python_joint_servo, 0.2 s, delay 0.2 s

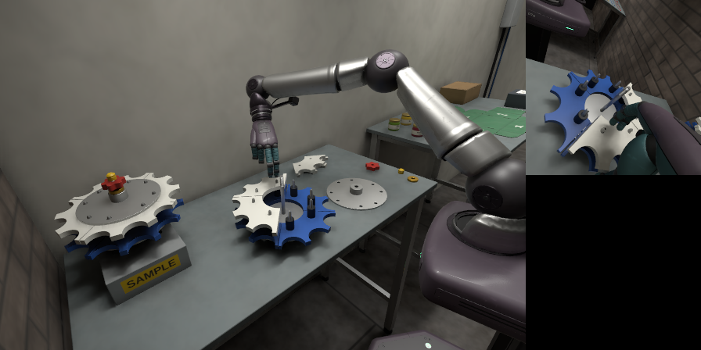R joints 24 58 50 53 -8 100 -118, 587 36 994, 1 1 -100, -67 74 0, 71, tips 15 4 124, 24 90 125, 7 90 125, -10 40 66, -21 39 59. Torso joints 645. Base. Camera 128 619 1374, 57 -67 -48, -79 -61 -8
arm.servo_j([0.420, 1.017, 0.866, 0.922, -0.141, 1.751, -2.057])
arm.gripper.move(0.071)
arm.move_thumb(0.015, 0.004, 0.124)
arm.move_index(0.024, 0.090, 0.125)
arm.move_middle(0.007, 0.090, 0.125)
arm.move_ring(-0.010, 0.040, 0.066)
arm.move_little(-0.021, 0.039, 0.059)
torso.move(0.645)
base.move(0.000, 0.000, 0.000)

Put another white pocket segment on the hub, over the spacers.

arm.servo_j([0.558, 0.962, 0.839, 1.035, -0.042, 1.555, -1.869])
